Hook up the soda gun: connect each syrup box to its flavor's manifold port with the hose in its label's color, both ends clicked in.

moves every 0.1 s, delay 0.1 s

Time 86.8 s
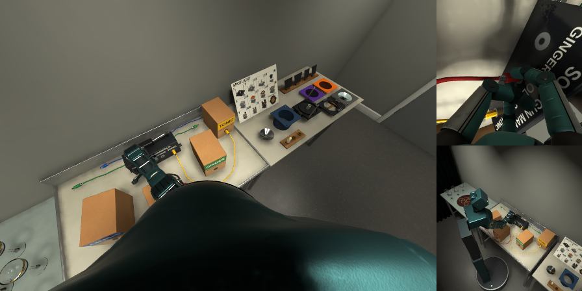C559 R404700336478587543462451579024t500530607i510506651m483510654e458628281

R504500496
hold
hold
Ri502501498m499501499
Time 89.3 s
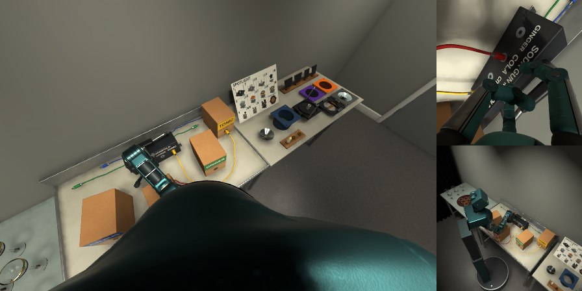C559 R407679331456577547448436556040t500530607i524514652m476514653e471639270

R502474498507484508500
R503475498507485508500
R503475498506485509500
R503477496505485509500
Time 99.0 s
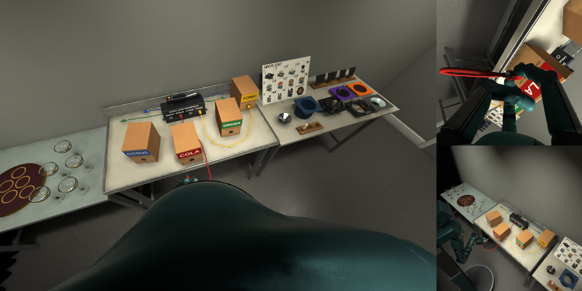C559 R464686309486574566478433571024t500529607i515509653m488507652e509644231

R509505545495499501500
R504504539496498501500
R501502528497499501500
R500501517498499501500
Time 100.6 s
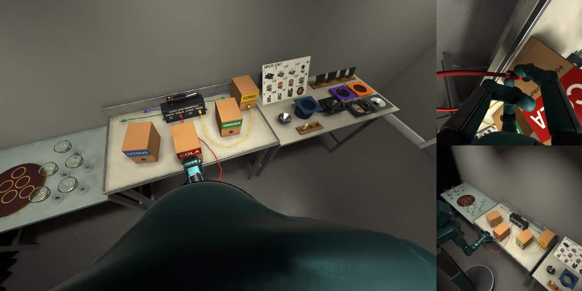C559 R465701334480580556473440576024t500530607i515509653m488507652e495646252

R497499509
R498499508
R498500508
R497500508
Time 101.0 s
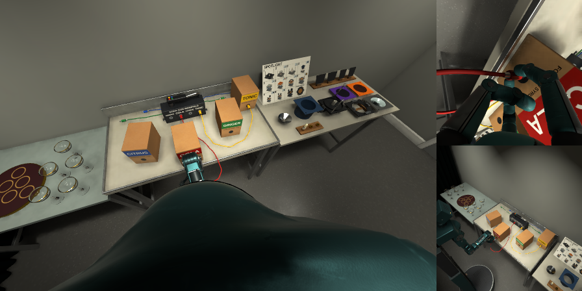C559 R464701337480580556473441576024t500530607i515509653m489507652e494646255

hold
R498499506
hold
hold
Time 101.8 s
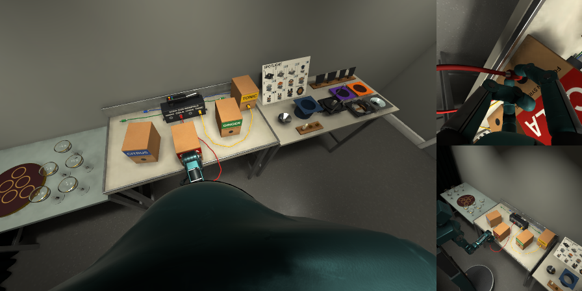C559 R464700337479581554470442576024t500529607i516509654m489506651e493646257

hold
hold
hold
hold
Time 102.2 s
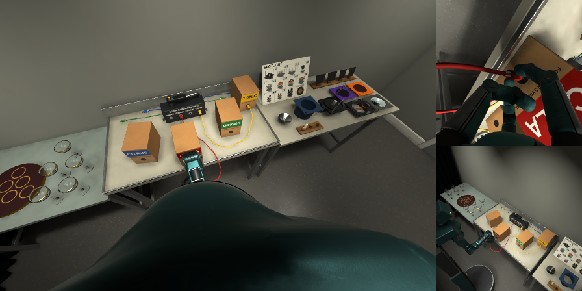C559 R464700337478582553469442576024t500530607i516509654m489506651e493646257

R500500501
hold
R499500501
R498500502
R499501503
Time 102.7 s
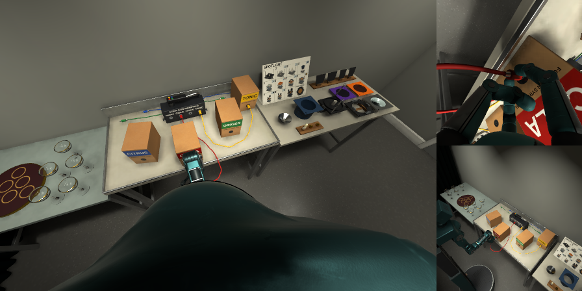C559 R464700337478582553469442576024t500529607i516509654m489506651e493646257

R500501503
R500500504
R500500505
R499499505
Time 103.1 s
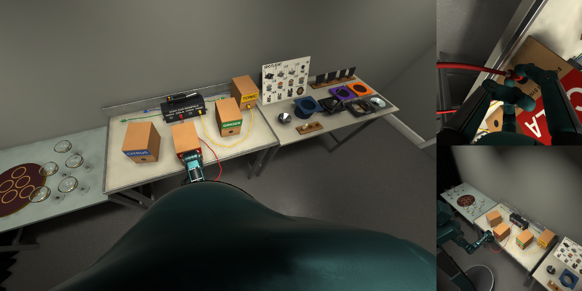C559 R464700337478582553469442576024t500530607i516509654m489506651e493646258

hold
R498500505
R497500505
R498500506
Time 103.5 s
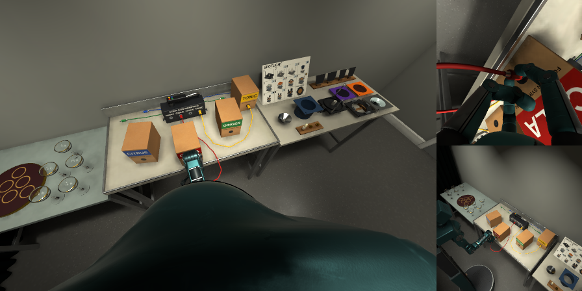C559 R464700338478582553469443576024t500529607i516509654m490506651e493645258

hold
hold
R498500510
R497500513
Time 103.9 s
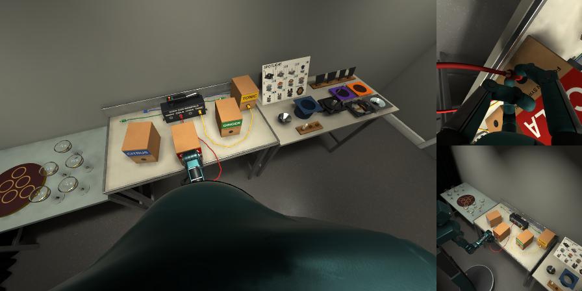C559 R464700339478582553469442576024t500530607i516509654m490506651e492645260

R496501511
R496500510
R497501511
R498502512
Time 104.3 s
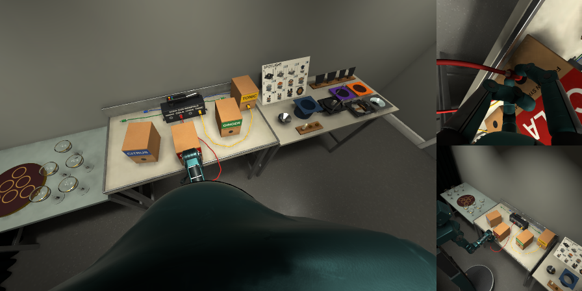C559 R463701340478582553469443576023t500529607i516509654m490506651e492645261

R499500512
R500498513
R499497513
R497497512
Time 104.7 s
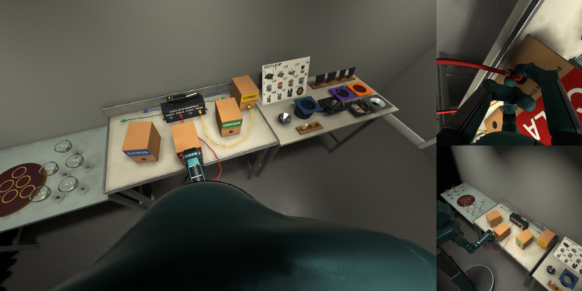C559 R464701340478582552468443576023t500530607i516510654m490506650e492645262

R495498510
R494500509
R496502509
R498503509
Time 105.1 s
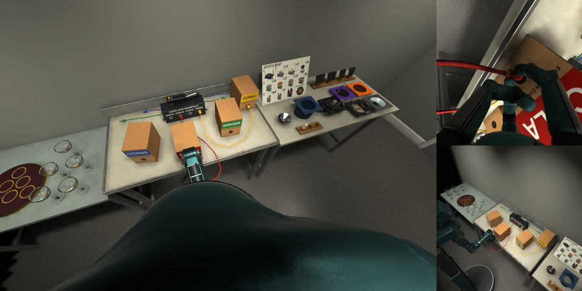C559 R463701341478582553469443576024t500530607i516509654m490506651e491645262

R499501509501500500500
R499499508
hold
hold
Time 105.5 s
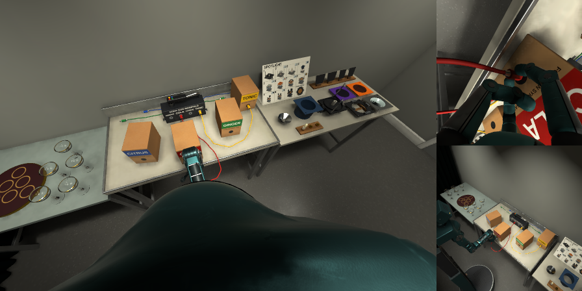C559 R463701342478582553468443576024t500530607i516510654m490506651e492645262

hold
hold
hold
hold
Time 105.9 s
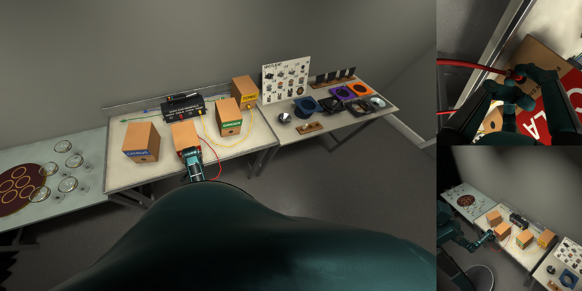C559 R463701342478582553468443576024t500529607i516509654m490506651e491645262

hold
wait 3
R499500501
R499500499
R500500496
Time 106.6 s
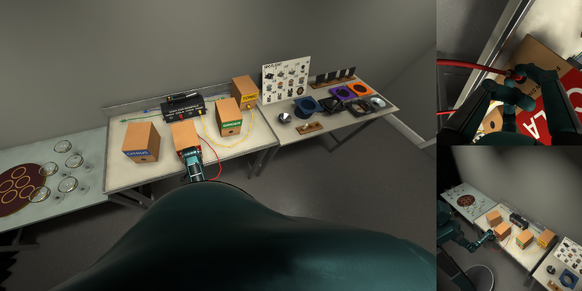C559 R463700342478582554469442575024t500530607i516509654m490506651e491645262

R502500493
R502500493
hold
hold
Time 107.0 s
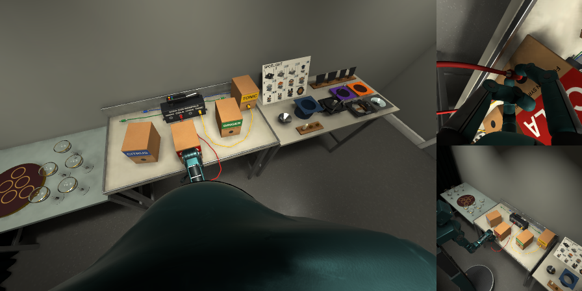C559 R464700340478581554469442575024t500530607i516510654m490506651e492645260

hold
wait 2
Ri507504500m492504499
Ri511506500m490505499
Ri511507500
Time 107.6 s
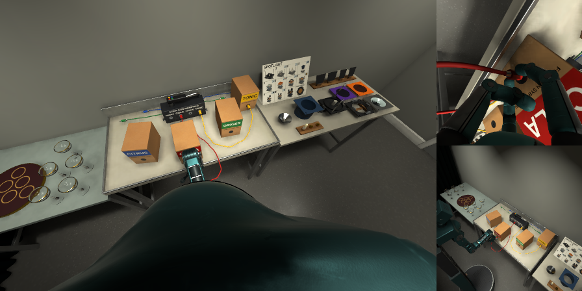C559 R464700340478582554469442575027t500530607i518511654m487507650e492645260

Ri508505500m489507500
Ri500500499m492504501
Ri497498499m496502502
hold
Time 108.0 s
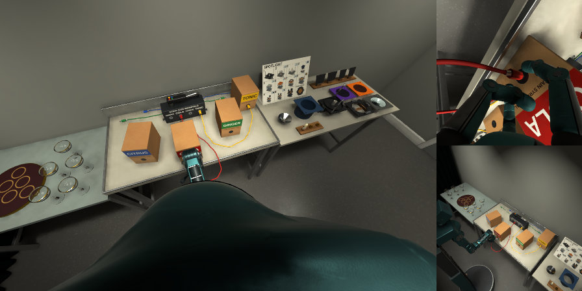C559 R464700340478582554469442575042t500530607i527515653m476514650e492645260

hold
hold
R500501499501501501500
R500501497503502501500m500500501
R500502495506503502500
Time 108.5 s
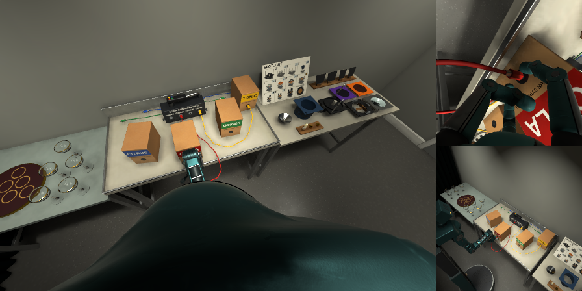C559 R464700340478581554469442575040t500530607i524514653m476514652e492645259

R500502493508504503500
R500503492509505503500
R500503493508505503500
R500502495506504503500
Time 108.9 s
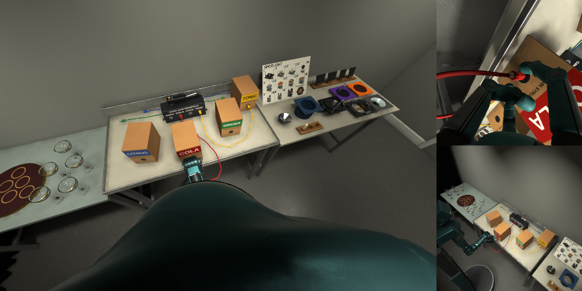C559 R464702337479573565477432569040t500530607i524514653m476514653e496646249

R500501497504502502500
R500501498502501500500
hold
hold
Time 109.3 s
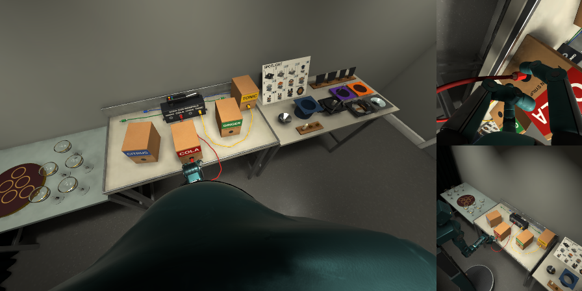C559 R464702336480569569480428566040t500529607i524514653m476514653e497646247

hold
Ri489494501m510494501
Ri485491497m515492497
Ri484491495m516491496
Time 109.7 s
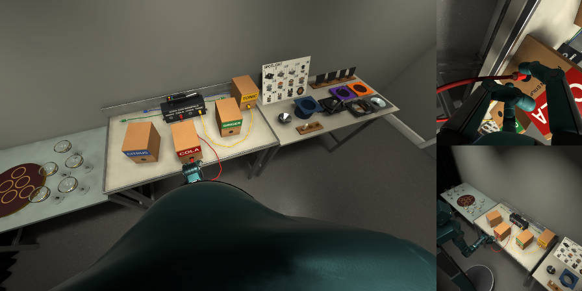C559 R464702336480569569480428566034t500530607i520512654m480512654e497646246

Ri483490492m517490493
Ri485492493m515491493
Ri483490491m517490491
Ri482490488
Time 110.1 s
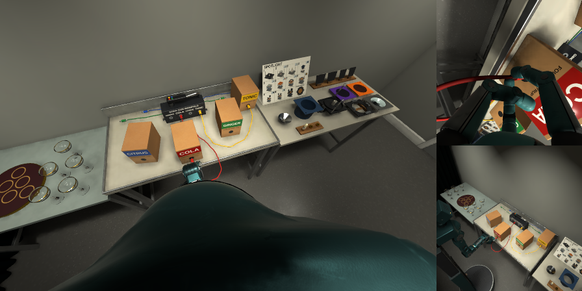C559 R464702336480569569480428567020t500529607i510506652m488507653e497646247

hold
Rt500500499
Rt500500498i484491489
hold
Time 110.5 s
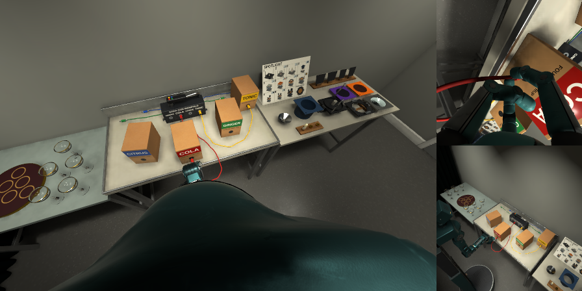C559 R464702336481569569481428567019t500529606i509505651m488507653e496646246

hold
R499498503499497500500
R499497506497495500500
R498497506498496500500
R498498505t500500502
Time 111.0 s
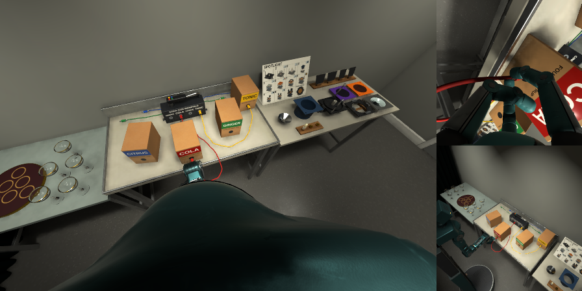C559 R464702336479571567478430568019t500530605i509505651m488507653e496646248

hold
R497498504501499500500
Rt500500499
hold
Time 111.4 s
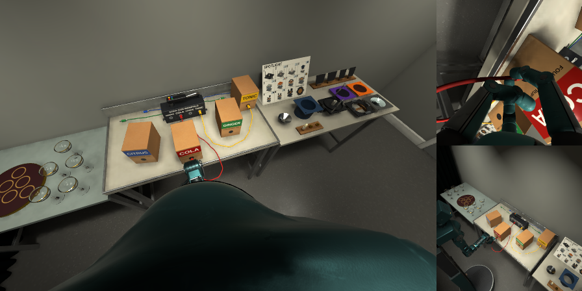C559 R464702337478572566477431568019t500529607i509505651m488507653e496646249

R498499501
R499499499
R499499498
R498499502
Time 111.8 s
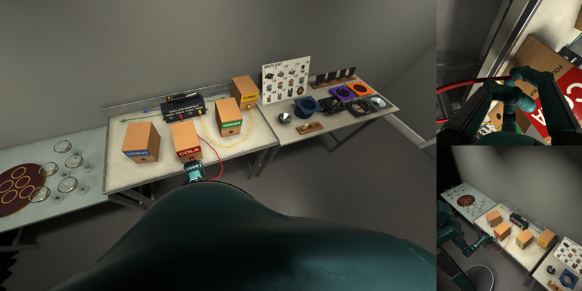C559 R464701336478572566477430568019t500530605i509505651m488507653e496646248

R492498519
R486496535
R487495531t500500501
R492496520
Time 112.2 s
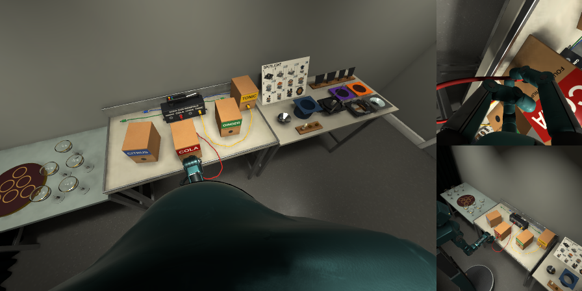C559 R462702343479573565477432569018t500529606i508505650m488507652e493646256

R497500509t500500499
hold
hold
hold
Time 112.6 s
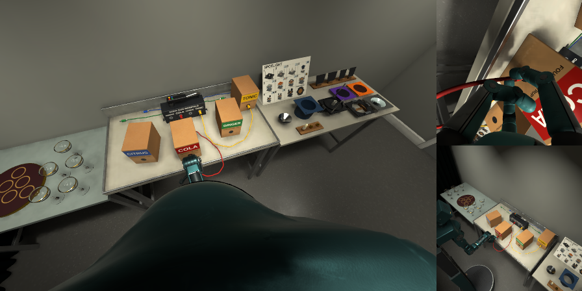C559 R462702342478572565477431568018t500529605i508505650m488507652e494646255

hold
R500499503
R501500501
R502500497
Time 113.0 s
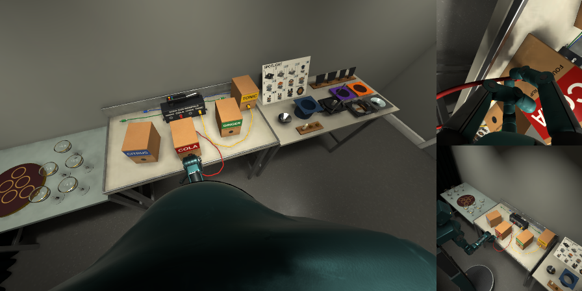C559 R462702342478572566477431568018t500529605i508505650m488507653e494646255

R503500494
R503500494
hold
hold
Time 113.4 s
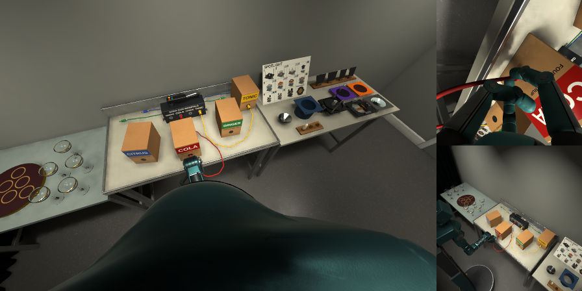C559 R463701341478571566477430567018t500529605i508505650m488507653e494646253

hold
hold
Rt500500501i501501498m499501498
Ri510506499m490506499
Rt500500502
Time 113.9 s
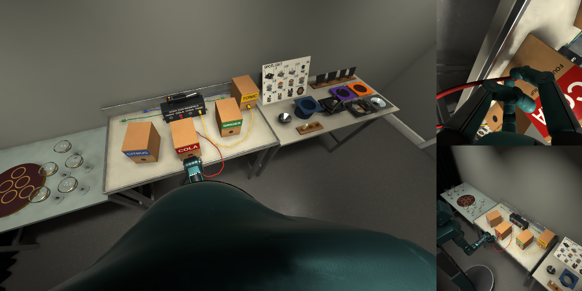C559 R463701341478571566477430568020t500530605i510505650m487507652e494646253

Ri510506498m490506498
Ri512507501m492505500
Ri508504503m496502501
Rt500500499i504502504m499501502
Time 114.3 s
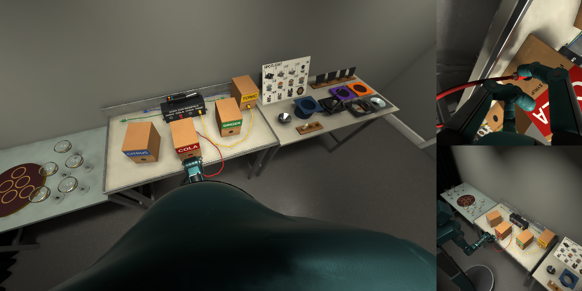C559 R463702341478571566477430568038t500529607i522513649m476514651e495646253

Rt500500498
hold
hold
R500500501501499500500t500500501
R500500501502498501500
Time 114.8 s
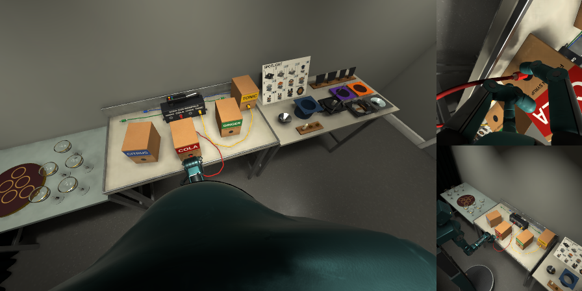C559 R463701341477571566477430567040t500530605i524514652m476514653e495646253

R501501501
R501500502501498501500
hold
hold
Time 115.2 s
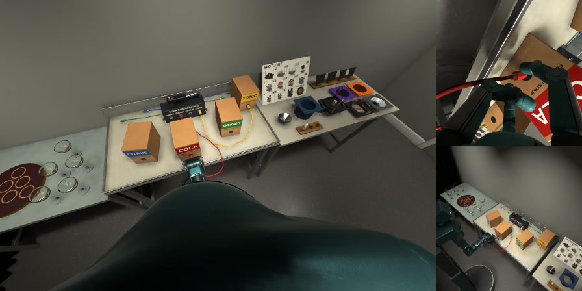C559 R463702342474570567476428565040t500530606i524514652m476514653e495646252

hold
Ri490494502m510494502
Ri486492498m514492497
Ri485491497m516491496
Ri483490492m518490492
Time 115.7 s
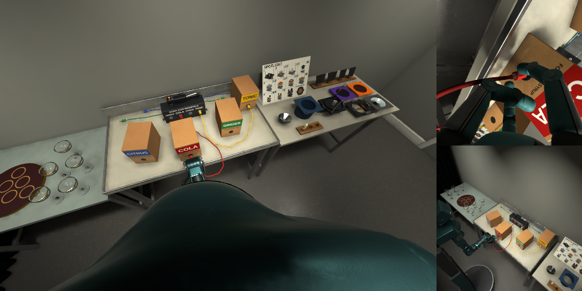C559 R463702341475570567476428565030t500530606i517510653m483510654e495646252

Ri483490491
Ri482490489m517490491
Ri482490489
hold
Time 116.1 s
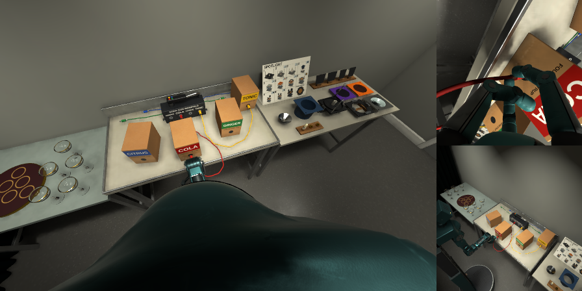C559 R463702341475570567476428565021t500529606i512507652m489506652e495646252

Rt500500499
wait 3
R497499500498506499500
R494498500496510498500
R495498501497507499500
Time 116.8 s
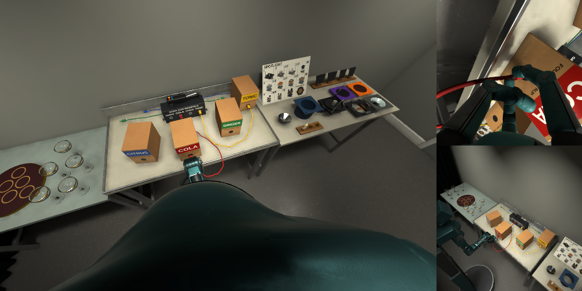C559 R462701341479571567479430568021t500530605i512507652m489506653e494646253

hold
hold
hold
R500498505
R499497508
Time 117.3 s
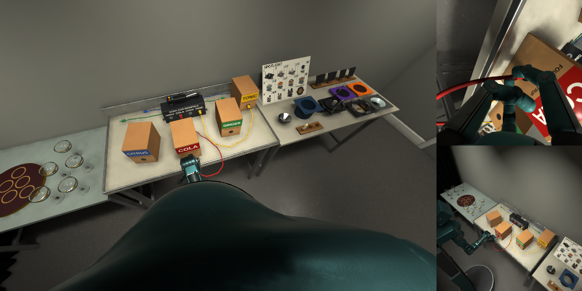C559 R462701341482573566481432570021t500529605i512507652m489506652e493646255

R497496509
R496497509
R497499509
R500500510t500500501
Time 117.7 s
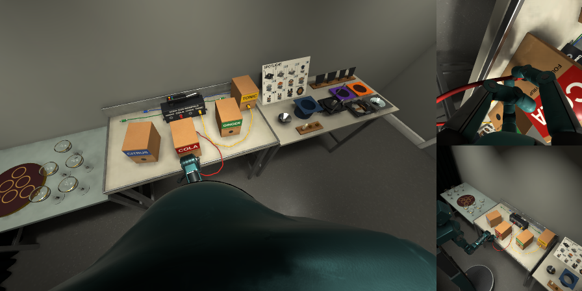C559 R462701342482574565481432571020t500530605i511507652m489506652e493646257

R501498511
R501496511
R499495511
R497495510t500500499
